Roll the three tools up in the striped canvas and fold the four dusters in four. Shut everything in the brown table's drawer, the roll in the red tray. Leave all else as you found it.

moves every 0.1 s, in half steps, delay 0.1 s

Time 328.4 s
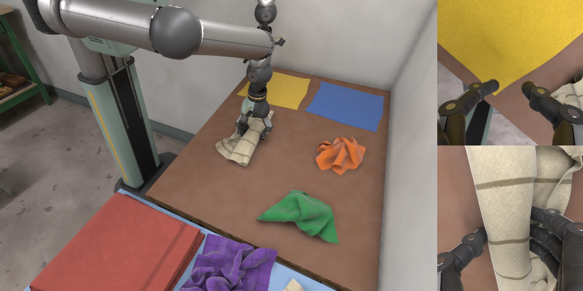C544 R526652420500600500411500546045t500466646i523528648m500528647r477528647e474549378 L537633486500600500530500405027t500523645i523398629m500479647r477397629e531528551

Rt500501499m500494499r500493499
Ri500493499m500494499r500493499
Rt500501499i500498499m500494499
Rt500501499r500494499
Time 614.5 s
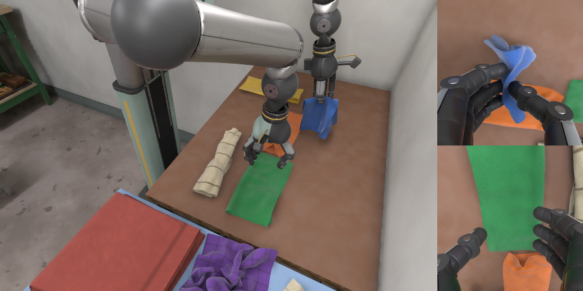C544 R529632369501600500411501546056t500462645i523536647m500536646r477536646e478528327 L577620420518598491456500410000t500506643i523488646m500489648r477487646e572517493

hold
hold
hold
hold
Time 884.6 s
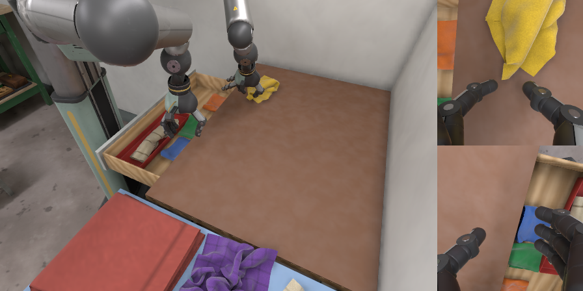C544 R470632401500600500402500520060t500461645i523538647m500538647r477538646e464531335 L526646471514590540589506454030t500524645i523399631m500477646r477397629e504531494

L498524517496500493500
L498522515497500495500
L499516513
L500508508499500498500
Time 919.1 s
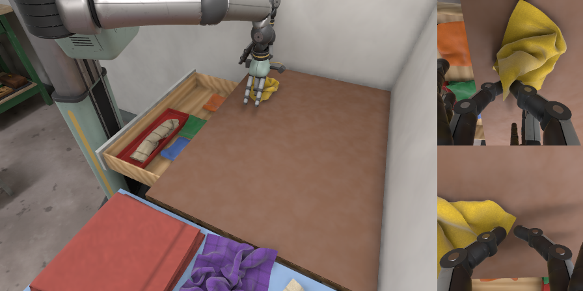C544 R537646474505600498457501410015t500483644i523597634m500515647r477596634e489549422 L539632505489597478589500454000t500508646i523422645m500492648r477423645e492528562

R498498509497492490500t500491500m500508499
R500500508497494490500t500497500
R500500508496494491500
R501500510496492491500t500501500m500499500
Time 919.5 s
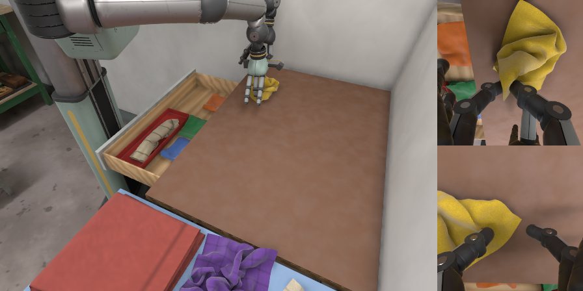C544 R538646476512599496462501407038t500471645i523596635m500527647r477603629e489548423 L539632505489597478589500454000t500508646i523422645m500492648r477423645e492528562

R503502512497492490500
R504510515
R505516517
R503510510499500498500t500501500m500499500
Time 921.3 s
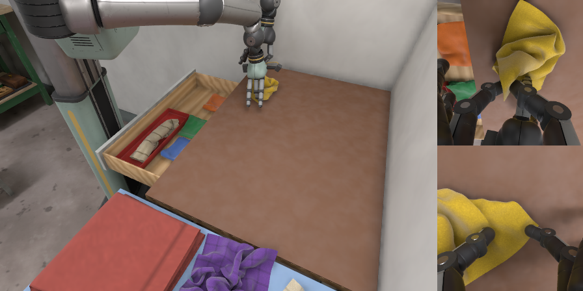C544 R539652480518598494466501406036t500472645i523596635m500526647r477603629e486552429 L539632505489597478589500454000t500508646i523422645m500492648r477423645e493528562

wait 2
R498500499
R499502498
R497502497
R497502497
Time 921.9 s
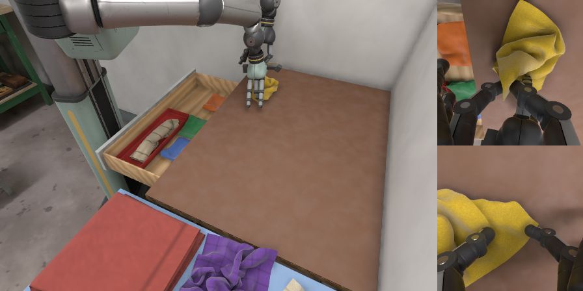C544 R540652480518598494466501406036t500472645i523596635m500526647r477603629e486553430 L539632505489597478589500454000t500508646i523422645m500492648r477423645e493528562

R498504499
R498504499
R497504497
L498498499
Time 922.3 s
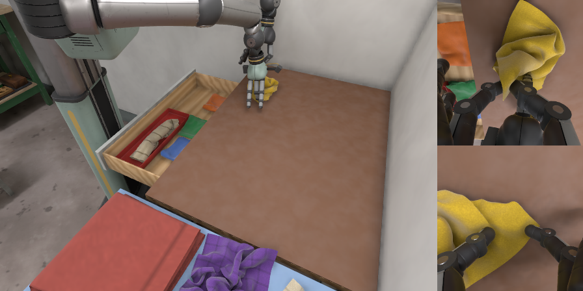C544 R540653480518598494466501406035t500472645i523596635m500526646r477603629e486553430 L539632505489597478589500454000t500508646i523422645m500492648r477423645e493528562

hold
Rt500501501
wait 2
Re498526501
Rt500503500i500506494m500498500
Rt500506500m500495500
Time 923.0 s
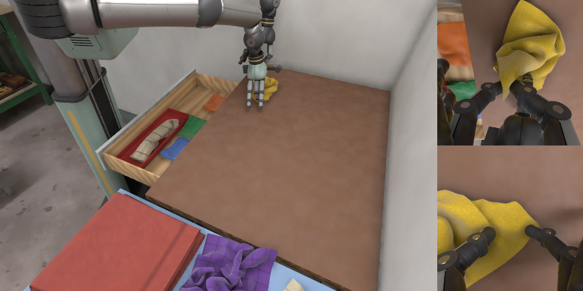C544 R540653481518598495466501406035t500474645i523596635m500526646r477603629e486555430 L539632505489597478589500454000t500508646i523422645m500492648r477423645e493528562

hold
Rm500496500
R495504495t500506499m500496500
Rt500506499m500496500
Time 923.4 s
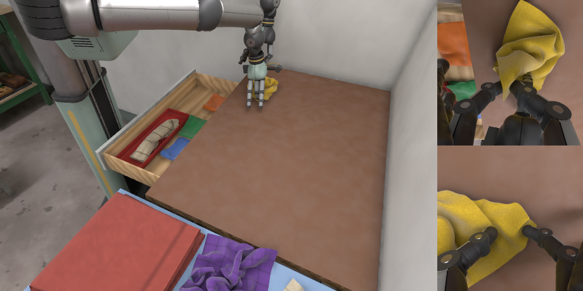C544 R540653481518598495466502406028t500476645i523598633m500522646r477603629e486556429 L539632505489597478589500454000t500508646i523422645m500492648r477423645e492529562

Rm500496500
Rt500505500m500496500
R497504495t500505500m500496500
Rm500496500
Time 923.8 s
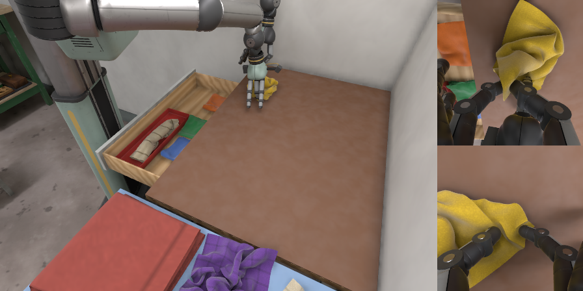C544 R540653481518598495466501406020t500480645i523598633m500517646r477603629e486556429 L539632505489597478589500454000t500508646i523422645m500492648r477423645e492529562

Rt500505500m500496501
Rt500505500m500496501
Rt500506500m500496500
Rt500506500m500495500
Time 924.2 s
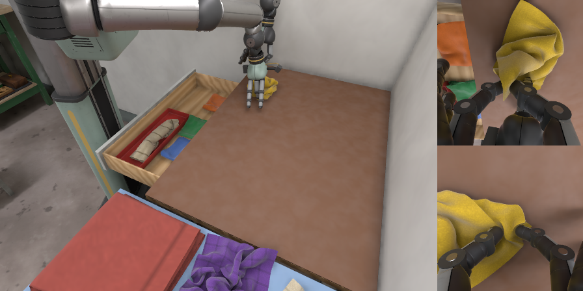C544 R540653481518598495466502406012t500483645i523598633m500513647r477603629e486556429 L539632505489597478589500454000t500508646i523422645m500492648r477423645e492529562

Rt500506500m500495500
Rt500506500m500495500
Rt500506500m500495500
Rt500507499m500495500
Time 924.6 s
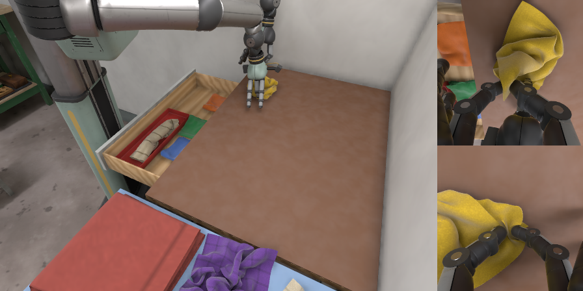C544 R540653481519598495466502406003t500487646i523598633m500508647r477603629e486556429 L539632505489597478589500454000t500508646i523422645m500492648r477423645e492529562

R496504493t500507499m500494500
Rt500507499m500494499
Rt500505498m500495498
Rt500511495i500503497m500486493r500497503
Rt500517492i500499500m500478488r500494505
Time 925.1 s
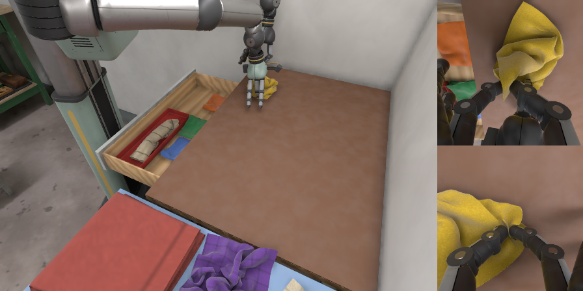C544 R540653481518598495466502406000t500489647i523598633m500506648r477603629e486556429 L539632505489597478589500454000t500508646i523422645m500492648r477423645e492529562

R496504493t500519491i500497503m500475486
Ri500496503r500494505
Ri500496503r500494505
Rr500493505
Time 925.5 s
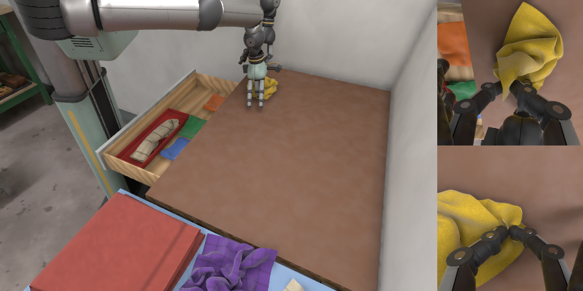C544 R540653481518598495466502406000t500489646i523593637m500505647r477596634e486556429 L539632505489597478589500454000t500508646i523422645m500492648r477423645e492529562

Ri500496503r500493505
Rr500493504
Rr500493504
R496506493r500494504
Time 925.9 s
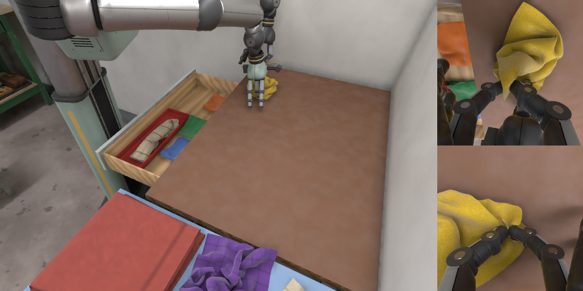C544 R540653481518598495466501406000t500489646i523589640m500505647r477588640e486556429 L539632505489597478589500454000t500508646i523422645m500492648r477423645e492529562

Rr500494503
R496504493
Rr500498501
Rr500497501
Rr500497501
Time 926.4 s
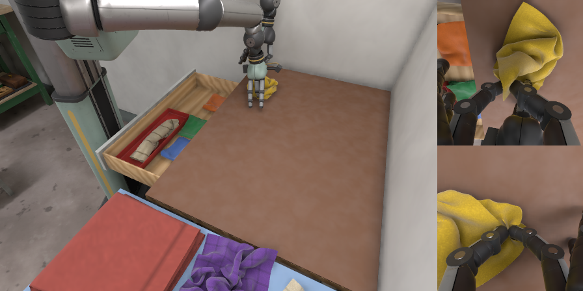C544 R540653481518598495466502406000t500489646i523589640m500505647r477580644e486556429 L539632505489597478589500454000t500508646i523422645m500492648r477423645e492529562

Rr500497501
Rr500498501
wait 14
R496492493 L499496498
R495480489 L499494498
R493468489501508502500 L499490496
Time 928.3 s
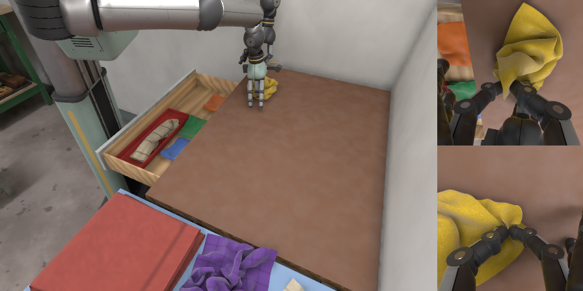C544 R540652480518598495466501406000t500490646i523589640m500505647r477578645e486555429 L540632505489597478589500454000t500508646i523422645m500492648r477423645e492529562

R491464488501514504500t500514494m500481491 L499490496
R488468487501516504500t500510496m500487494r500499500 L501492496
R490474484502518506500 L501492496
R489478482502520506500 L501492496
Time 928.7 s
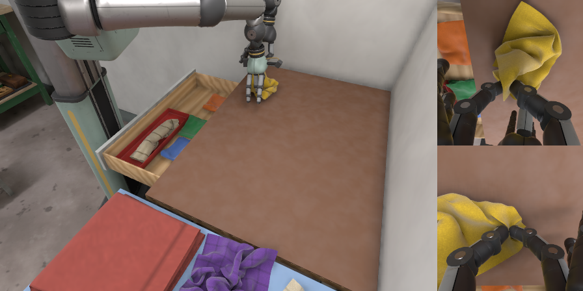C544 R538645478515599494457501410000t500490646i523589640m500505648r477577646e488551425 L540630505489597478589500454000t500508646i523422645m500492648r477423645e493528562

R488480485502520506500r500501500 L501494496
R485480483502518506500e503482495 L501494496
R488480485501518504500e503474495 L499494496
R488480485501518504500e502476493 L499494496e504502493
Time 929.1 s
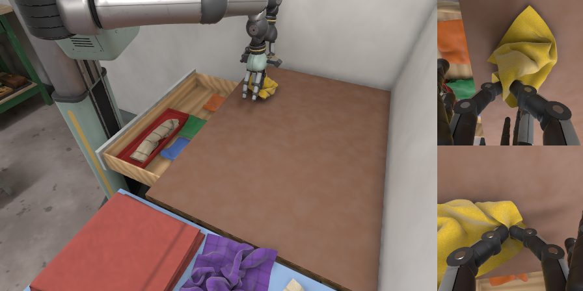C544 R536641475510599493444500417000t500490646i523589640m500506648r477578645e489549423 L541629504489597478589500454000t500508646i523422645m500492648r477423645e493527561

R488482485503518503500e503478489 L499494496
R490480484503520503500 L501492496
R488484485503520503500e503482489 L499496496
R488482487505520503500 L501492496
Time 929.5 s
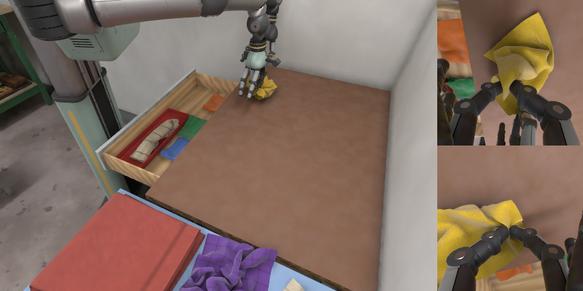C544 R534637472506600494433499426000t500490646i523589640m500506648r477578645e490543419 L541628504489597478589500454000t500508646i523422645m500492648r477423645e493527560

R490482484503520503500e503472487 L499492496
R490482484503518503500e499470490 L499494496
R490482486502518501500e501480487 L499494496
R488484487503520503500e502488483 L499494496
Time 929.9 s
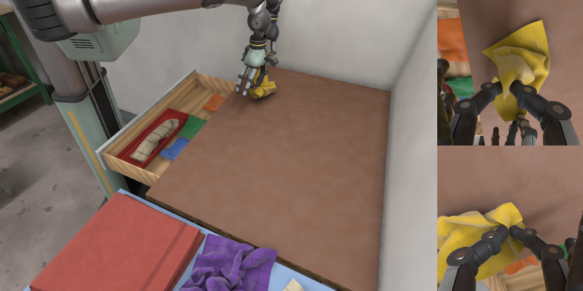C544 R532634469504600495423500436000t500490646i523589640m500506648r477578645e491537416 L542627503489597478589500454000t500508646i523422645m500492648r477423645e493527560

R490482486503520503500e502482485 L500490494
R488488485503520503500e502488483 L499496496
R490486486502520501500 L501494496
R488488487502518501500e500492484 L499496496
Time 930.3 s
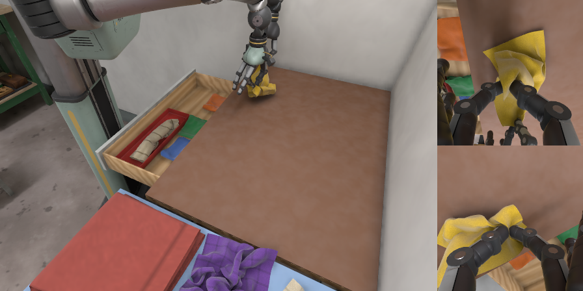C544 R530631466501600497414499449000t500490646i523589640m500506648r477578645e491533411 L542626502489597478589500454000t500508646i523422645m500492648r477423645e494525559

R491486488504518501500e500484484 L499490496
R491490490502514501500e499490488 L497492497
R493490489502510501500e500496492 L499494496
R494496493501506502500
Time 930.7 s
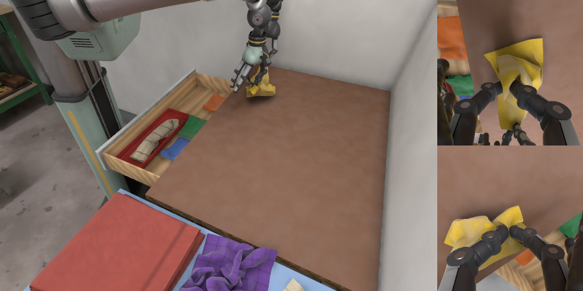C544 R529628464500600499408499460000t500490646i523589640m500506648r477578645e491531407 L543625502489597478589500454000t500508646i523422645m500492648r477423645e493525559

hold
R496500499500500500500
R498498499
R498498499
hold
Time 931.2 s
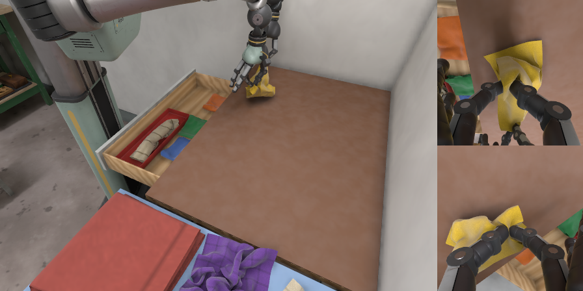C544 R529628464499600500408499461000t500490646i523589640m500506648r477578645e491530406 L543625502489597478589500454000t500508646i523422645m500492648r477423645e494525559

hold
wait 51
R497494497502504499500 L499494498
R497488495504508499500 L501488496
R496482493504514501500 L502482491
